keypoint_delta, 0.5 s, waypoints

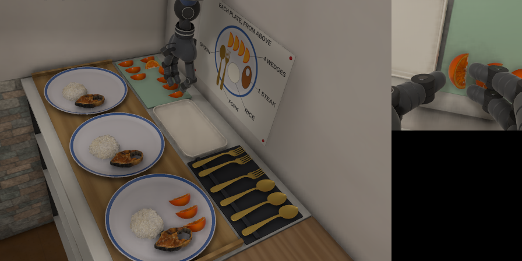R 30 712 1042, 0 100 -1, -63 1 77, 26, tips 0 -25 177, 15 24 178, -15 24 178. Base. Camera 771, 8 66 75, 99 -12 0

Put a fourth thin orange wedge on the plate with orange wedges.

R502511499498501506505501498t500505500i500496500m500496500 B500500500
